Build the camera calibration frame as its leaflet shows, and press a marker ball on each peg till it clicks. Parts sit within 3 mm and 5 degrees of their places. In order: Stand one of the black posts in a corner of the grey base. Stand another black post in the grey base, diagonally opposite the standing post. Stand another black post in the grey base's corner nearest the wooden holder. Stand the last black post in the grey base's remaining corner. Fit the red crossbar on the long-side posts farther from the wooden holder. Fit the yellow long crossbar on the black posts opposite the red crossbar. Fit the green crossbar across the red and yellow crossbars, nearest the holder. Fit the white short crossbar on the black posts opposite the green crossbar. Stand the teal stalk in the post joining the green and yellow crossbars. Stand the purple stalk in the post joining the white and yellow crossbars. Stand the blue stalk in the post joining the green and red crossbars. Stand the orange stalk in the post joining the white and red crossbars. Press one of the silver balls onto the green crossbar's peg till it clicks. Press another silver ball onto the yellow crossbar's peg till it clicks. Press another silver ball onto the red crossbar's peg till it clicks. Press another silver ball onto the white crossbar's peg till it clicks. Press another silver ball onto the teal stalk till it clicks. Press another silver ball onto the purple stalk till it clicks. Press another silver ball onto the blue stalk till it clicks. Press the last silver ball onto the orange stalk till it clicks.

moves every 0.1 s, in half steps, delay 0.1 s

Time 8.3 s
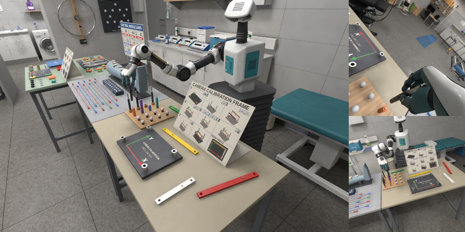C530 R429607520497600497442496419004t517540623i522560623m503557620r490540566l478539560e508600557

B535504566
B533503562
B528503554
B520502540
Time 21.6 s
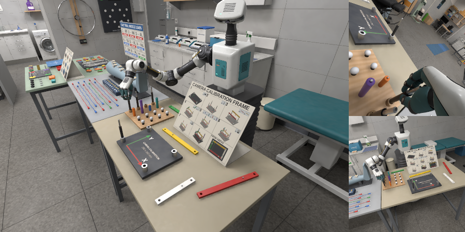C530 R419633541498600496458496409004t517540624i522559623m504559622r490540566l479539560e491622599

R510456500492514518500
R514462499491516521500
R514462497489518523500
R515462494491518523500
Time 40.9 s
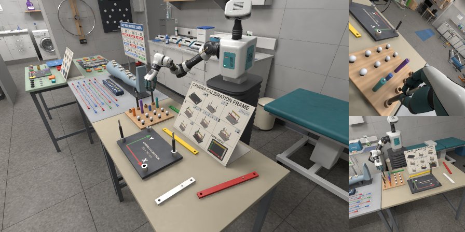C530 R457629565497600497436496423004t518540624i522559623m504559622r490540566l479539560e511623645

R503446413500492500500
R504446400500490500500
R505450394500490500500
R506458389500490500500
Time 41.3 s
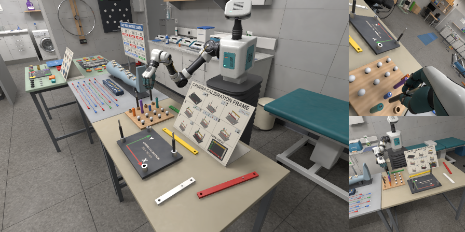C530 R456619548498600496441496420004t518540624i522560623m504559622r490540566l479539560e509631611

R505470387500490502500
R505478387500490502500
R505488387500492502500
R505492386500492502500
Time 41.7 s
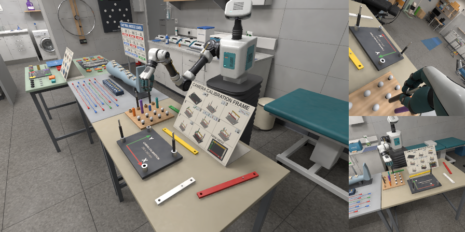C530 R457614527499600497446496416004t518540624i522560623m504559622r490540566l479539560e514626580

R505496386500492502500
R505496386500490500500
R503498386498490500500
R503498386499492502500
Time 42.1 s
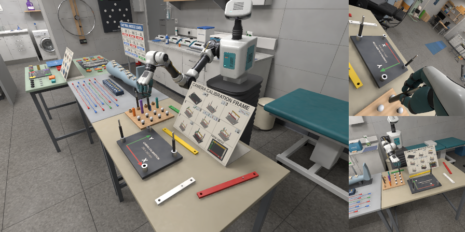C530 R457614504499600497452497413004t518540624i522560623m504559622r490540566l479539560e519616562

R504500392499492502500
R504500400498492500500
R502510425498494500500
R501522454
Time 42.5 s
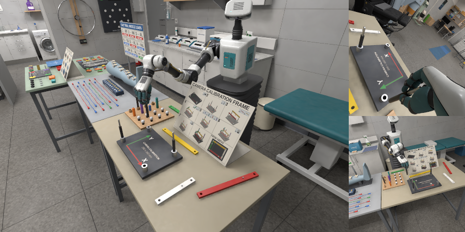C530 R458614483499600497457497410004t518540624i522560623m504559622r490540566l479539560e522604552

R502530481
R501528494
R502518500
R502506501
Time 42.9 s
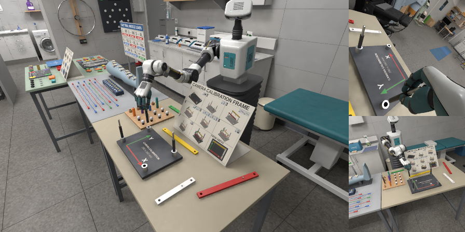C530 R458620479499600497457497410004t518540624i522560623m504559622r490540566l479539560e523602550

hold
hold
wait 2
R502498501
R503498503
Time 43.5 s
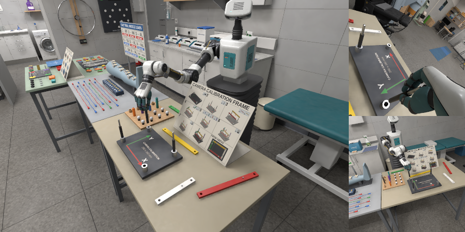C530 R457621479499600497457496410004t518540624i522560623m504559622r490540566l479539560e523603551

hold
R502496501
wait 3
R504500501
R504506501500500502500
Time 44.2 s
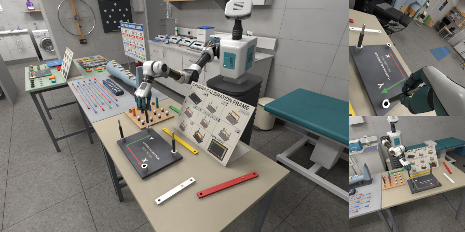C530 R457621480499600497457496410004t518540624i522560623m504559622r490540566l479539560e523603551

R504510501502500501500
R504508501
R504506501502500501500
R506508501
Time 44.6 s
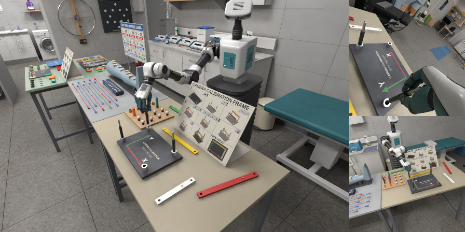C530 R458623480498600498457497410004t518540624i522560623m504559622r490540566l479539560e524604551

R506508501
R504508501
R504508501
R504508501
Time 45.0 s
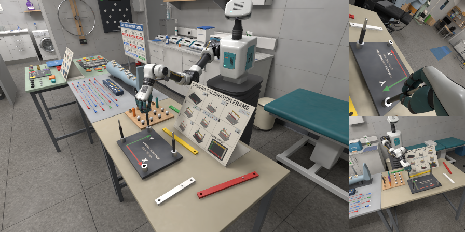C530 R458625480498600498457497410004t518540624i522560623m504559622r490540566l479539560e524605551

R504508501
R502506500
R502506500
R502504500
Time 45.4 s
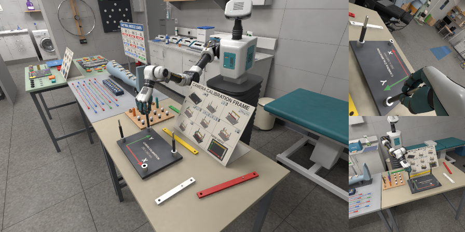C530 R458628480498600498457497410004t518540624i522560623m504559622r490540566l479539560e525607551

R504504501
R504504501
R504506501
R502506501
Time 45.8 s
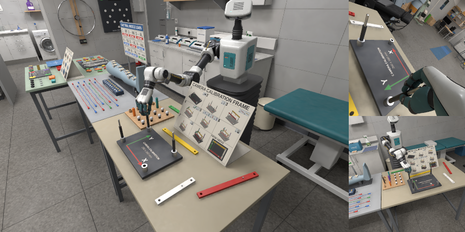C530 R458629480498600498457497410004t518540624i522560623m504559622r490540566l479539560e525607552

R502508501
R502508500
R504508499
R504508499
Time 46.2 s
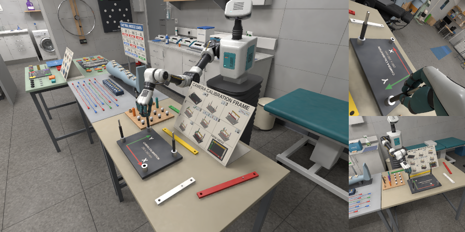C530 R458631480498600498457497410004t518540624i522560623m504559622r490540566l479539560e525608552

R504508501
R502508501
R502506501
R502506501
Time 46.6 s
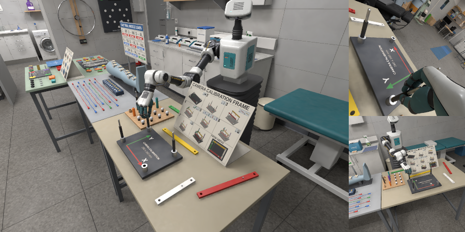C530 R458634480498600498457497410004t518540624i522560623m504559622r490540566l479539560e525609552

R504508499
R504508499
hold
R502498501
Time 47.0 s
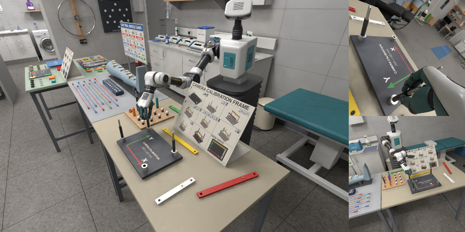C530 R458636480498600498457497410004t518540624i522560623m504559622r490540566l479539560e526610552

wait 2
Rt499509497i500496499m500496499
Rt500502500i500499500m500499500
Rt500498500i500502500m500502500
Rt500496500i500504500m500504500
Rt499488500i500509501m500509501
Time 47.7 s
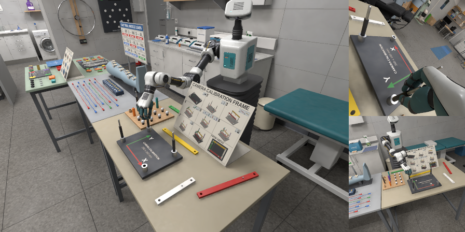C530 R458636480498600498457497410007t518539624i522561623m504561623r490540566l479539560e526610553

Rt498482500i501515502m501515502
Rt498486501i501510502m502510502
Rt498492500i501503501m502504501
hold
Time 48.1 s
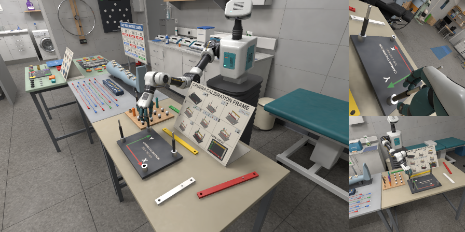C530 R458636480498600498457497410037t516523624i523574625m505574625r490540566l479539560e526610553

hold
hold
R504494499
R504490499
R504478499
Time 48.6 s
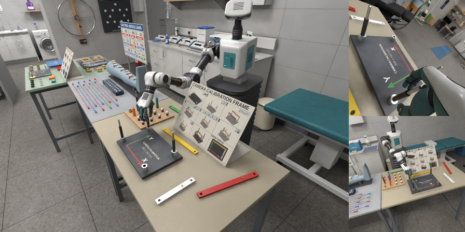C530 R458636480498600498457497410036t515522624i523572625m506572625r490540566l479539560e526610553

R502464501
R502448501
R503430503
R500408508502502500500
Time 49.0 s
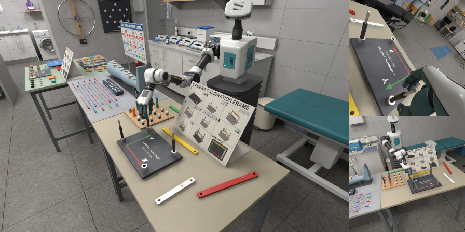C530 R458630480498600498457497410036t515522624i523572625m506572625r490540566l479539560e525608552

R492406527500506500500
R480426561500510500500
R467458593500510500500
R461480609500510500500
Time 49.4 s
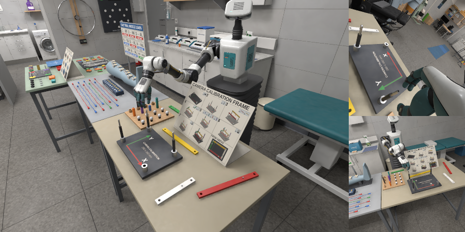C530 R456614485498600498454497411036t515522624i523572625m506572625r490540566l479539560e522603552

R460490613500510500500
R462496612500512500500
R462496612500512500500
R462496612500510500500
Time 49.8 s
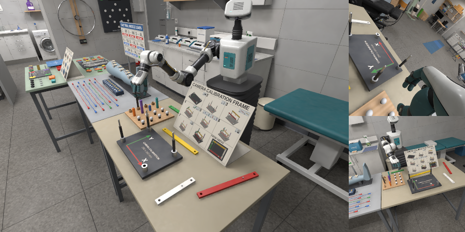C530 R448612507497600498448497415036t515522624i523572625m506572625r490540566l479539560e515611563

R460496613501510498500
R460496613500510498500
R461496610500510500500
R462498606500510500500
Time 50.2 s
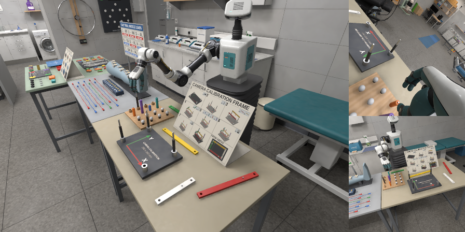C530 R440612529498600498442497419036t515522624i523572625m506572625r490540566l479539560e506616579

R467502593500510500500
R477512567500508500500
R488518542
R497524519500502500500
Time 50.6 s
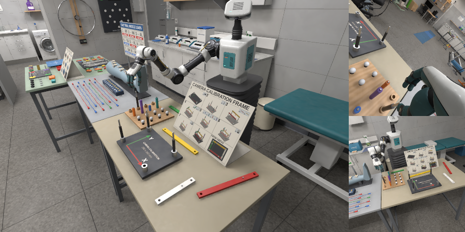C530 R433613547497600498437496423036t515522624i523572625m506572625r490540566l479539560e501617597

R501520506
R502510501
hold
R502496500
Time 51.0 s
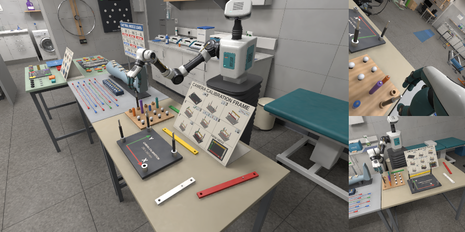C530 R432618550498600498436497423036t515522624i523572625m506572625r490540566l479539560e501620601

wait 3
R504496499
hold
hold
R504496499
hold
hold
R502516500t500503500i500496500m500497500
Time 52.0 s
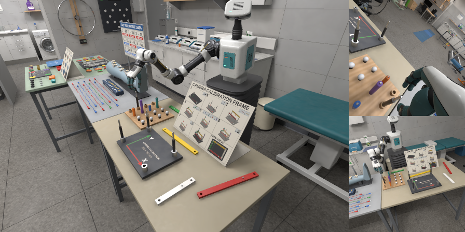C530 R432618549497600498436497423036t515522624i523572625m506572625r490540566l479539560e501620601

R502540500i500498500m500499500
R502566501t500509498i500495499m500497499r500500498l500500498
R502574501t500501500i500498500m500499500r500500499l501500500
R502566501t500507499i500495499m500496499r500500498l500500499
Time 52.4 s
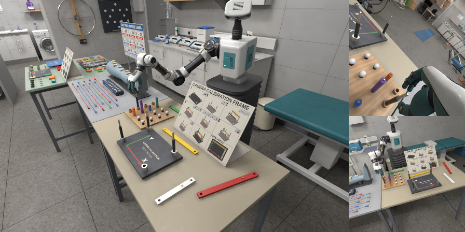C530 R432627549498600498436497423027t515527623i523568625m506570624r490540565l479539559e503623603

R504548499t500499501i501500500m500500501r500500501l500500501
R504528499t500507499i500497499m500497500r500500499l500500499
R504514499t500496501i500503501m500500501r500500501l500500501
Rr500500501
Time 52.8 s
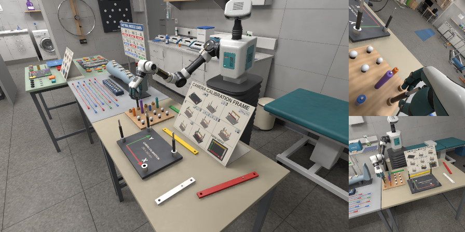C530 R432636549497600498436497423022t515530623i524566625m506568625r490540565l479539559e507627605

hold
hold
Rt501508500i498497500m498496501
Rt501511499i498492498m498492497
Rt501511499
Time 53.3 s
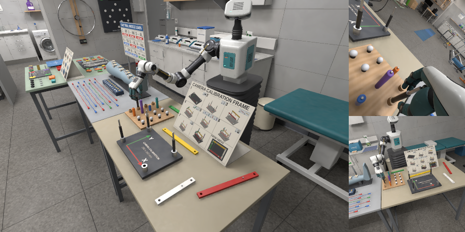C530 R432637549497600498436497423027t515526624i523568626m506567625r490540566l478539560e507628605

Rt501512498i500492498m500492497
Rt501512497i500492497m500493496
Rt501512497i500492497m500493496
Rt501514495m500493496
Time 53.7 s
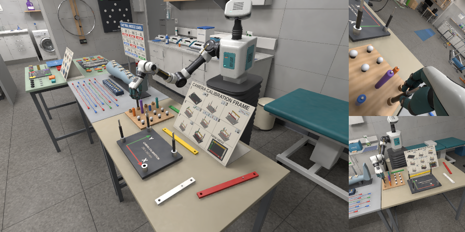C530 R432637549497600498436497423006t517538624i522560624m504559623r490540566l478539560e507628605

Rt500516494i498493497
Rt499516494i498493497
hold
Ri499492497
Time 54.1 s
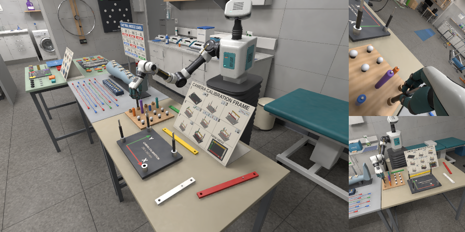C530 R432637549498600498436497423004t518540623i521559623m503558622r490540566l478539560e507628605

hold
hold
R502484500
R502470500
R502454501499500502500
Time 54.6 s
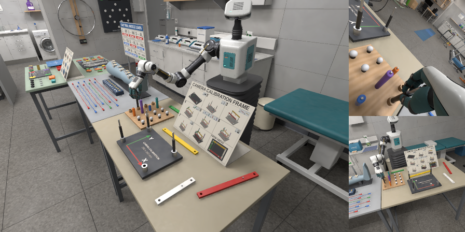C530 R432636549498600498436497423004t517540623i521559623m503559622r490540566l478539560e507628605

R504442501498500507500
R506428501492500516500
R507418502488500526500
R509418504485500531500
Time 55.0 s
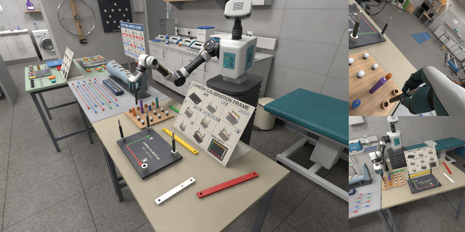C530 R432624549490599494437489423004t517540623i521559623m503559622r490540566l478539560e505625605

R509420502485500532500
R506430501486500528500
R506442501489500523500
R504464501493500514500
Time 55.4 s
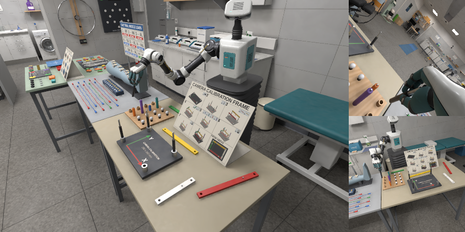C530 R432610549471595485441470425004t517540623i521559623m503559622r490540566l478539560e505626611

R504482499
hold
hold
hold
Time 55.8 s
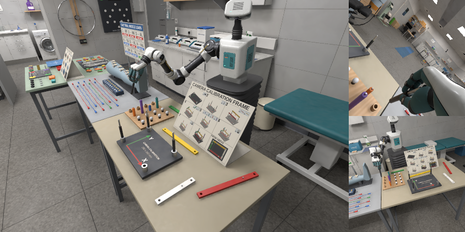C530 R432607549467593483442466426004t517540623i521559623m503559622r490540566l478539560e505626613

B500499502
B501498509
B503496520
R502498500 B505493532
B507491542
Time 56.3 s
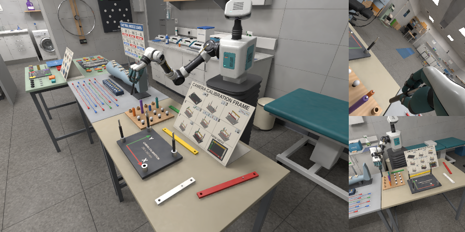C530 R432607545467593482444466424004t517540623i521559623m503559622r490540566l478539560e503626610

B508489551
B509487559
B510485567
B511484573
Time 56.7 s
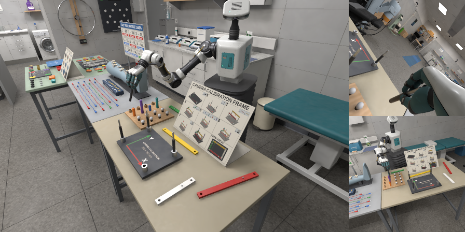C530 R434607521470593478456466417004t517540623i521559623m503559622r490540566l478539560e495626596

B512484577
B513483580
B513483582
B513483582
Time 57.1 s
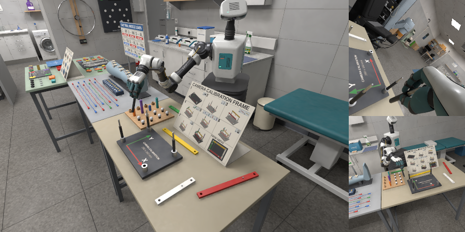C530 R445607485476593472475466409004t517540623i521559623m503559622r490540566l478539560e488626572

B512483579
B512484576
B511485571
B510486565
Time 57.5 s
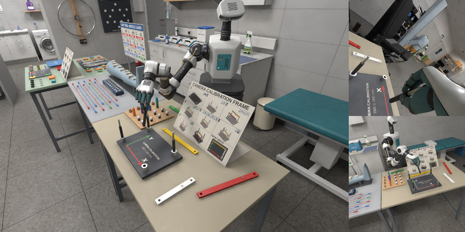C530 R464607451483593467497466406004t517540623i521559623m503559622r490540566l478539560e486626545

B509487558
B507490549
B505492539
B504494529
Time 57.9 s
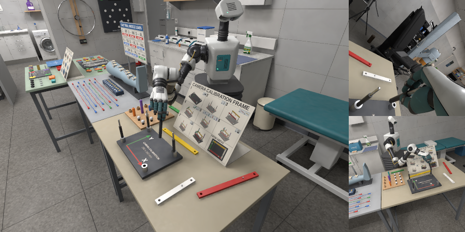C530 R484607429489593465513466407004t517540623i521559623m503559622r490540566l478539560e488626525

B503496518
hold
hold
hold
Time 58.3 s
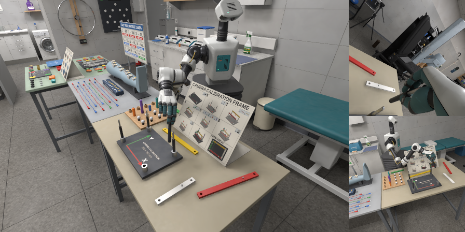C530 R492607422491593464519466408004t517540623i521559623m503559622r490540566l478539560e490626519

hold
hold
hold
hold
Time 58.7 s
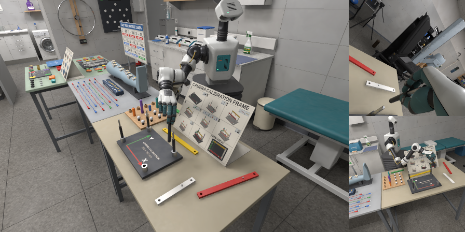C530 R491607423491593464519466408004t517540623i521559623m503559622r490540566l478539560e490626519

hold
R486498493504502499500
R468502479510502498500
R443508462517504496500
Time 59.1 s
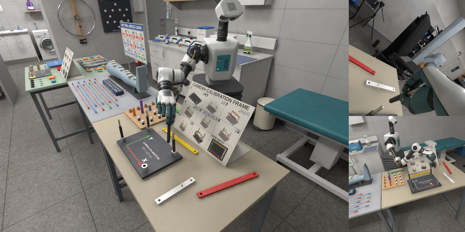C530 R490608422492594466518468407004t517540623i521559623m503559622r490540566l478539560e490625519

R431510453521506493500
R424512451523506492500
R424510451523506492500
R431510455521506495500
